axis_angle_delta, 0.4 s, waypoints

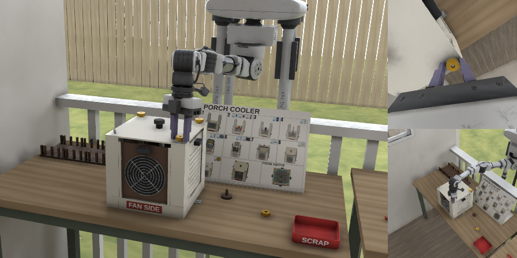R 953 -82 260, 8 -1 -100, 37 93 2, 35. Base. Camera 2144 283 658, -92 -25 -29, -27 96 3

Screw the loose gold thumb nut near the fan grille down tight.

position: 0.0 0.1 0.0; rotation: -0.08 -0.02 1.00 6.7
base: 0.0 0.0 0.0
